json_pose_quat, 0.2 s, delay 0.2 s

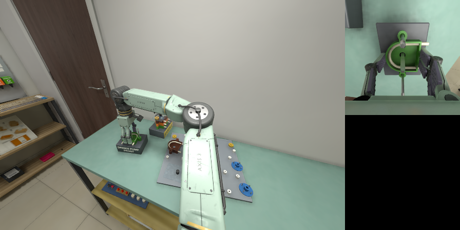R 610 432 880, 0 0 -100, -98 -21 0, 73. Base. Camera 239 34 1315, 79 32 -52, 37 -93 0
{"arm": {"position": [0.610, 0.432, 0.880], "rotation": [0.001, -0.779, 0.628, 0.000], "gripper": 0.073}, "base": [0.000, 0.000, 0.000]}

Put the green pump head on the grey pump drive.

{"arm": {"position": [0.612, 0.432, 0.880], "rotation": [0.001, -0.776, 0.631, 0.000], "gripper": 0.088}}
